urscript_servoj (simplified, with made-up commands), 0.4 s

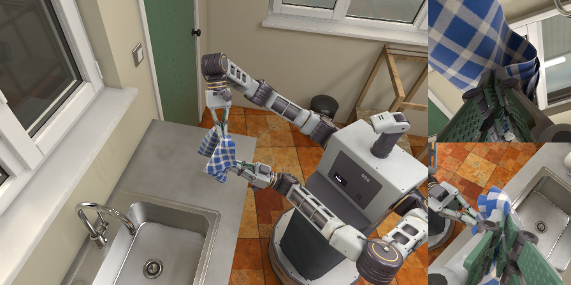R joints 122 50 -74 65 122 -108 -35, 576 -317 1348, 20 54 -82, 94 -34 0, 5. L joints 106 9 -103 107 -18 -61 -62, 550 -260 1186, 70 -64 31, 67 74 1, 2. Torso joints 243. Camera 974 276 2090, -35 -56 -75, -85 52 1
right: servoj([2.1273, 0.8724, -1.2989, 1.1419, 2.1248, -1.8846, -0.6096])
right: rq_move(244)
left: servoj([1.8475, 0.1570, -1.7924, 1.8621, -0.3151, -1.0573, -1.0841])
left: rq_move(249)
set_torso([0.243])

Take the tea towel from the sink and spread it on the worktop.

right: servoj([2.1275, 0.8717, -1.2987, 1.1395, 2.1255, -1.8859, -0.6088])
right: rq_move(143)
left: rq_move(246)
